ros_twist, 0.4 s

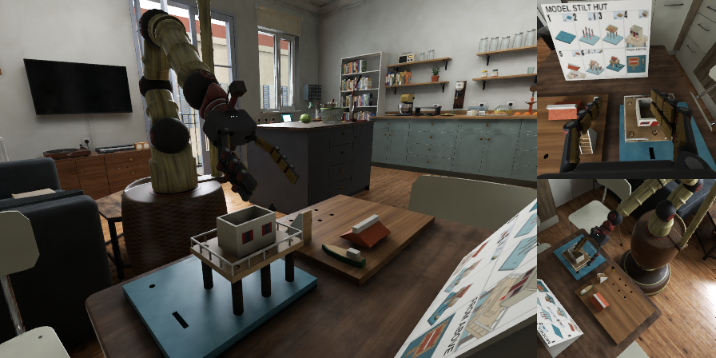R 625 2 939, 79 9 -61, 12 -99 1, 96. Camera 1006 -272 1062, -79 56 -25, 58 81 -3

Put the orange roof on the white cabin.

twist: {linear: {x: 0.004, y: 0.227, z: 0.000}, angular: {x: 0.01, y: -0.05, z: 0.01}}
gripper: {position: 0.116}
